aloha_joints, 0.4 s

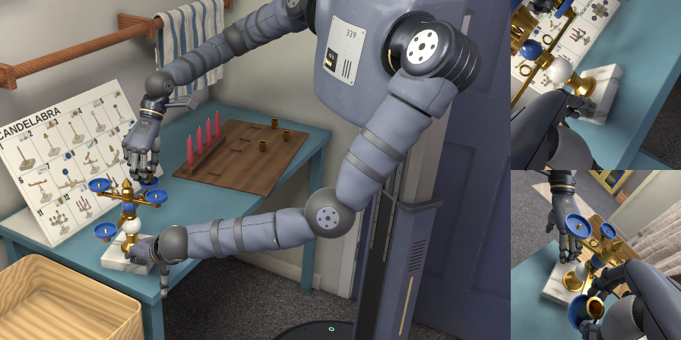R joints 20 60 -39 104 69 -47 -18, 477 -270 182, 0 0 -100, 70 71 0, 32, tips 15 24 124, 24 70 125, 6 71 125, -10 41 65, -22 39 59. L joints 31 0 -42 49 66 -46 -76, 526 -67 32, 12 -15 -98, -13 98 -17, 96, tips 15 12 123, 21 -106 124, 4 -106 125, -13 -107 122, -28 -104 102. Torso joints 847. Base. Camera 735 935 882, -36 -79 -49, -91 40 3
[0.535, 0.007, -0.734, 0.860, 1.158, -0.810, -1.331, 1.00, 0.015, 0.012, 0.123, 0.021, -0.106, 0.124, 0.004, -0.106, 0.125, -0.013, -0.107, 0.122, -0.028, -0.104, 0.102, 0.349, 1.040, -0.688, 1.823, 1.206, -0.821, -0.318, 0.33, 0.015, 0.024, 0.124, 0.024, 0.070, 0.125, 0.006, 0.071, 0.125, -0.010, 0.041, 0.065, -0.022, 0.039, 0.059, 0.847, 0.000, 0.000, 0.000]

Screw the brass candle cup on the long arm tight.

[0.541, 0.001, -0.739, 0.845, 1.149, -0.808, -1.325, 1.00, 0.015, 0.012, 0.123, 0.021, -0.105, 0.124, 0.003, -0.106, 0.126, -0.013, -0.107, 0.122, -0.028, -0.104, 0.102, 0.358, 1.033, -0.691, 1.810, 1.224, -0.831, -0.337, 0.26, 0.015, 0.029, 0.124, 0.024, 0.065, 0.125, 0.006, 0.066, 0.125, -0.010, 0.041, 0.065, -0.021, 0.039, 0.060, 0.846, 0.000, 0.000, 0.000]
